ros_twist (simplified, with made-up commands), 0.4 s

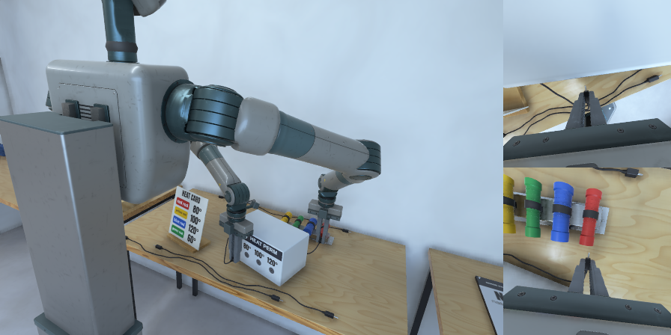R 645 -389 65, 0 0 -100, 2 -100 0, 11. L 353 -140 67, 0 0 -100, -27 -96 0, 11. Base. Camera -420 -574 739, 84 42 -33, 46 -89 5

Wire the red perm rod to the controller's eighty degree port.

right_twist: {linear: {x: 0.000, y: -0.001, z: -0.009}, angular: {x: 0.00, y: 0.00, z: 0.00}}
right_gripper: {position: 0.000}
left_twist: {linear: {x: 0.008, y: -0.003, z: -0.009}, angular: {x: 0.00, y: 0.00, z: 0.00}}
left_gripper: {position: 0.000}
cmd_vel: {linear: {x: 0.000, y: 0.000}, angular: {z: 0.000}}
